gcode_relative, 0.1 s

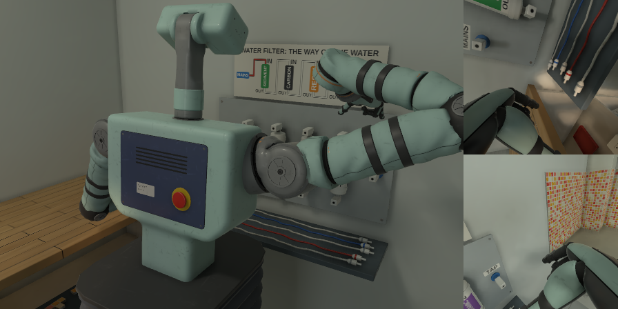R 348 -296 1273, 68 31 -66, 36 -93 -7, 61, tips 13 -11 103, 13 89 104, 5 37 62. L 391 335 905, -1 48 -88, -100 -6 -2, 61, tips 13 11 103, 13 -89 104, 5 -37 62. Camera -618 -493 1433, 82 49 -28, 52 -86 1

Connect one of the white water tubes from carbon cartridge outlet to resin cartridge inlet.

T1 G91 G1 X0.0 Y0.0 Z0.0 A0.0 B0.0 C0.0 S60.7
T2 G91 G1 X3.1 Y-8.3 Z1.2 A0.2 B0.3 C-1.5 S60.8
